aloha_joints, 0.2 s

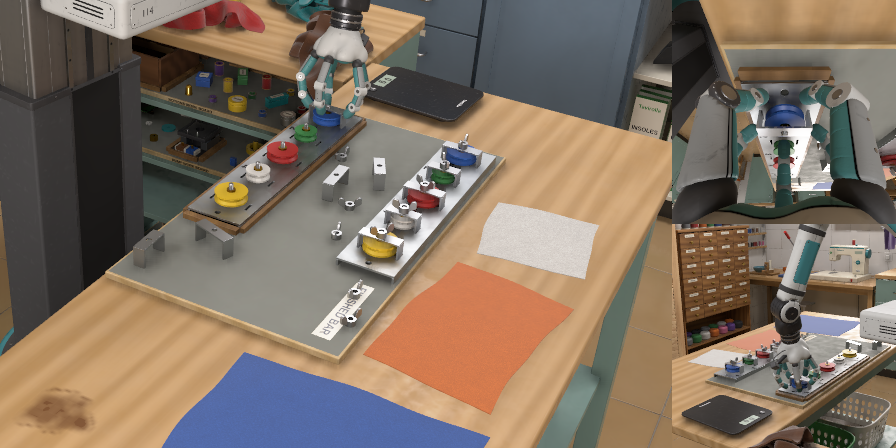R joints -45 38 123 -26 31 115, 371 232 57, 5 -27 -96, 69 -69 23, 69, tips 0 -42 147, 40 -13 146, 26 35 147, -24 34 147, -40 -13 146. Torso joints 806. Camera 1429 -1388 997, -45 72 -53, 82 57 7
[-0.784, 0.661, 2.139, -0.453, 0.540, 2.001, 0.43, 0.000, -0.042, 0.147, 0.040, -0.013, 0.146, 0.026, 0.035, 0.147, -0.024, 0.034, 0.147, -0.040, -0.013, 0.146, 0.806]

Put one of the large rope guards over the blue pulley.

[-0.785, 0.664, 2.137, -0.453, 0.539, 2.003, 0.38, 0.000, -0.045, 0.147, 0.044, -0.014, 0.146, 0.011, 0.024, 0.140, -0.026, 0.037, 0.147, -0.026, -0.004, 0.141, 0.806]
